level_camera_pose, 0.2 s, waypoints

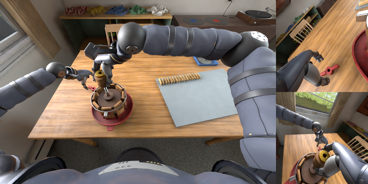R -146 301 287, -23 96 -18, -73 -5 68, 45, tips 15 13 124, 23 73 126, 7 73 126, -10 43 56, -22 42 51. L -314 500 439, 1 100 0, -39 0 -92, 64, tips 15 -7 125, 23 -86 126, 6 -86 125, -10 -40 66, -22 -40 60. Base. Camera 569, 0 80 60, 100 0 0
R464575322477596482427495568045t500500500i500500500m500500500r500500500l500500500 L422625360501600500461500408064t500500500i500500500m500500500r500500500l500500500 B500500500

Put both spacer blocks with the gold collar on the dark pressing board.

R463578321477596482427495568031t501516498i499493499m500493497 L421628360500600500462500408064
